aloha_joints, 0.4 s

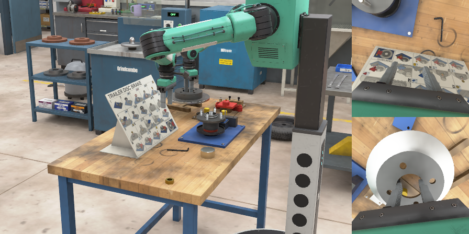R joints 81 45 -113 97 78 -62 3, 569 -271 130, 0 -1 -100, 80 -60 1, 39. L joints 78 37 -105 108 73 -72 75, 510 138 172, 0 0 -100, 1 100 0, 60. Torso joints 878. Base. Camera -408 2125 806, 38 -87 -30, -92 -40 0
[1.369, 0.642, -1.839, 1.892, 1.272, -1.261, 1.313, 0.55, 1.415, 0.794, -1.972, 1.690, 1.364, -1.083, 0.053, 0.36, 0.878, 0.000, 0.000, 0.000]

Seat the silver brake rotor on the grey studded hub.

[1.367, 0.643, -1.840, 1.893, 1.269, -1.259, 1.314, 0.55, 1.434, 0.750, -1.956, 1.885, 1.301, -1.160, 0.469, 0.56, 0.879, 0.000, 0.000, 0.000]
